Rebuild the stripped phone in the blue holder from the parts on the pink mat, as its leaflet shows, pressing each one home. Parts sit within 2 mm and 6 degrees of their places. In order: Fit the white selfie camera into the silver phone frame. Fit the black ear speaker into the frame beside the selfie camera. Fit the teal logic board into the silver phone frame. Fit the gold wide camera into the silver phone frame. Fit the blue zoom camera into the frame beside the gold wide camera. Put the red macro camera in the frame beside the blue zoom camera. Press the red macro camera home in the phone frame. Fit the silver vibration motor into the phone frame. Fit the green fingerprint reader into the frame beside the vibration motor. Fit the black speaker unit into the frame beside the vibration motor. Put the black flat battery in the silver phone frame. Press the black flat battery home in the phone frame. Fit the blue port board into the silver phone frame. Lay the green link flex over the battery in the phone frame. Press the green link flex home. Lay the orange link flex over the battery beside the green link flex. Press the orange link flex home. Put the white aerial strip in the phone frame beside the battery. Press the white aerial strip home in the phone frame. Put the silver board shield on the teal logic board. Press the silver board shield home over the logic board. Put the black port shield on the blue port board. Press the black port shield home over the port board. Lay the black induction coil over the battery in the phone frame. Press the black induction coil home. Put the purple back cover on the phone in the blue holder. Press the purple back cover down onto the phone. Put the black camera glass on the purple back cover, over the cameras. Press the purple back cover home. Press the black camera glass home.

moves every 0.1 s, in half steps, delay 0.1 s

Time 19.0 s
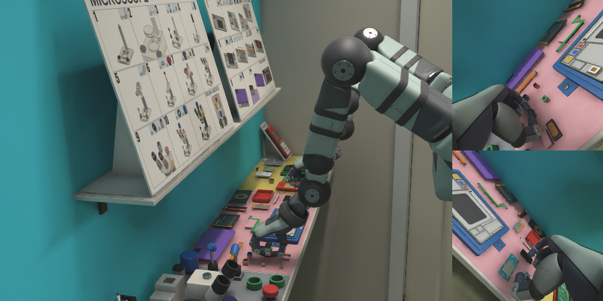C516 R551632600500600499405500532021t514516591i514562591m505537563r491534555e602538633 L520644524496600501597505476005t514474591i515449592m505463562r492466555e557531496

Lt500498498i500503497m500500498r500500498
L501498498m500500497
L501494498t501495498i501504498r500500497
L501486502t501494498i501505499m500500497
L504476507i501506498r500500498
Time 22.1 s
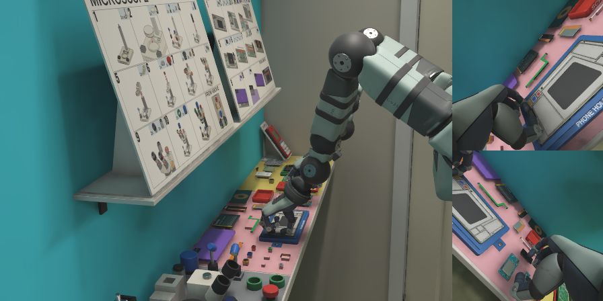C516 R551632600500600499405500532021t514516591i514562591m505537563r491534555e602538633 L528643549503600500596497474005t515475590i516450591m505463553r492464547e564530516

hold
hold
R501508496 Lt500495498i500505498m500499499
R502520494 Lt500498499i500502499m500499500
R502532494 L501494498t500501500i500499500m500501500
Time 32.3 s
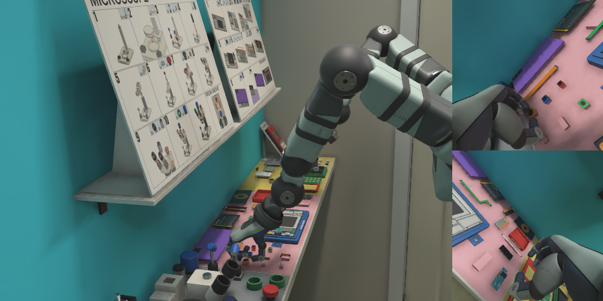C516 R552624614499600499405500530020t514516591i514562591m505536562r491534556e618538645 L508644518502600500598498478011t514477591i514444592m505464562r492466555e555533487

R517496551
R512500530
R505500512
R501500502
hold
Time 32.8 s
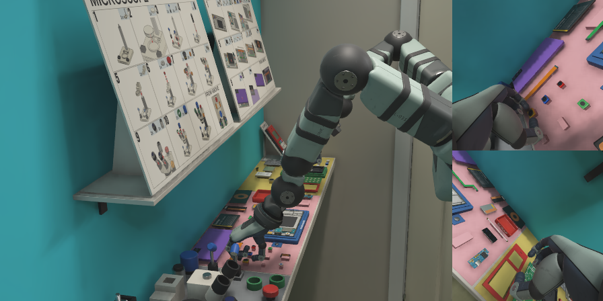C516 R555623626499600499405499530020t514516591i514562591m505536562r491534556e630542653 L508644518502600500598498478011t514477591i514444592m505464562r492466555e555533487

hold
R502498499
hold
hold
R501498496
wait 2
R502498499
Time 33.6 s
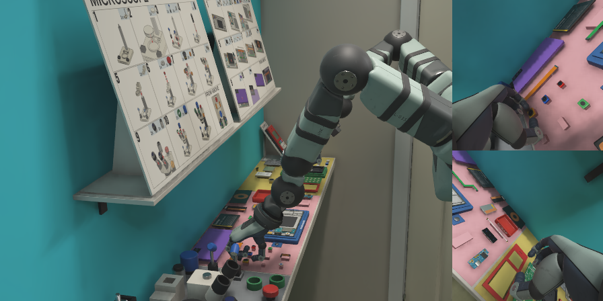C516 R555623626499600499405500530020t514516591i514562591m505536562r491534556e630542652 L508644518502600500598498478011t514477591i514444592m505464562r492466555e555533487

hold
Lt500497500i500504500
Lt500496500i500505500
Lt500496500i501505500
Lt500497500i501505500
Li501505500
Lt500498500i500505500
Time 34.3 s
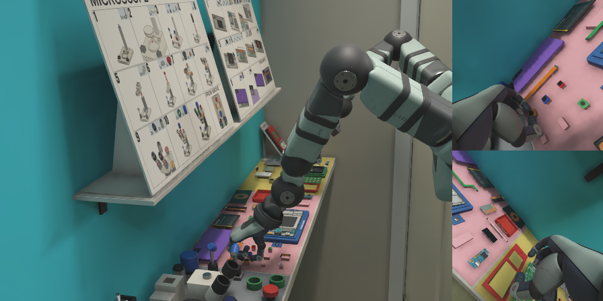C516 R555623626499600499405500530020t514516591i514562591m505536562r491534556e630542653 L508644518502600500598498478003t514473591i515451592m505464562r492466555e555533487

Lt500502499i500502499
Lt500499498i500502498
Lt501496497i501504497m500500498r500500498
Lt501494497i501504497m500500497
L502498499t501494498i501506498r500500497
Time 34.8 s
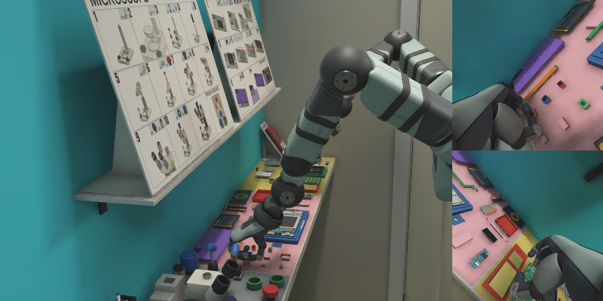C516 R555623626499600499405500530020t514516591i514562591m505536562r491534556e630542653 L508644518502600500598498478003t515474590i516452592m505464560r492466554e555533487

L502494499m500500497
L503486503m500500497r500500498
L504478507i501506497r500500498
L511474520m500500497r500500498
L520472539501502498500
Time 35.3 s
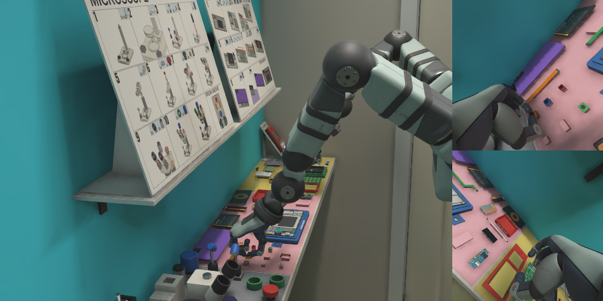C516 R555623626499600499405500530020t514516591i514562591m505536562r491534556e630542653 L509641520501600500598499478003t515474591i515453592m505464557r492466551e556532487

L529476558499502498500t500493497i501506496m500500498r500500498
L537480575499502498500
L540488584499502498500m500499498r500499498
L540496584499502496500
L536504577499502496500
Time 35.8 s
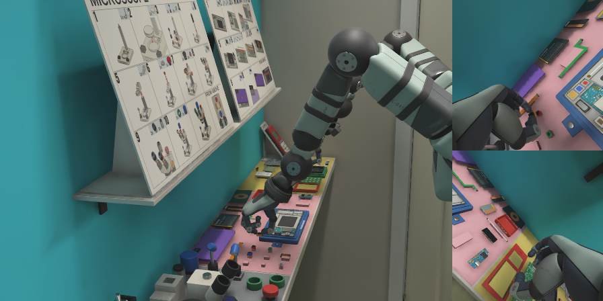C516 R555623626499600499405500530020t514516591i514562591m505536562r491534556e630542652 L517636538504600498597496476003t514474591i515453592m506463553r492466548e561527499

L532510563499502498500
L523512544t501494498r500499499
L516516525501502498500
L507514510
hold
